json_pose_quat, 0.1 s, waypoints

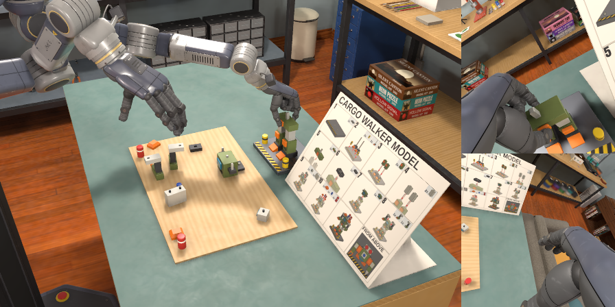R 480 -63 412, 0 0 -100, 100 0 0, 96, tips 15 -12 123, 21 106 124, 4 106 125, -13 107 122, -28 104 102. L 674 445 129, 12 -13 -98, -79 -61 -2, 18, tips 16 -25 124, 14 -70 125, 6 -45 63, -10 -43 56, -22 -41 51. Base. Camera 827 -809 914, -20 78 -59, 97 25 -1
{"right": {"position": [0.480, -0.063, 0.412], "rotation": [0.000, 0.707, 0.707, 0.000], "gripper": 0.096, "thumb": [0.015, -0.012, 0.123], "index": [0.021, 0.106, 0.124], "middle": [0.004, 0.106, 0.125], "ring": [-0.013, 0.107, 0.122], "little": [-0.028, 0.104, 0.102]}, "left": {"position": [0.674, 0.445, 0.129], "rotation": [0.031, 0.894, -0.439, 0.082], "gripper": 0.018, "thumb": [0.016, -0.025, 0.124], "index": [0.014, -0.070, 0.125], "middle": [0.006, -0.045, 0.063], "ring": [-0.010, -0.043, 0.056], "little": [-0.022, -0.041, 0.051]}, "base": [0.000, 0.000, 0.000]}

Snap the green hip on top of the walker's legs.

{"right": {"position": [0.482, -0.062, 0.412], "rotation": [0.000, 0.707, 0.707, -0.001]}, "left": {"position": [0.672, 0.444, 0.119], "rotation": [0.032, 0.896, -0.435, 0.077], "gripper": 0.003, "thumb": [0.018, -0.047, 0.118], "index": [0.018, -0.049, 0.119]}}
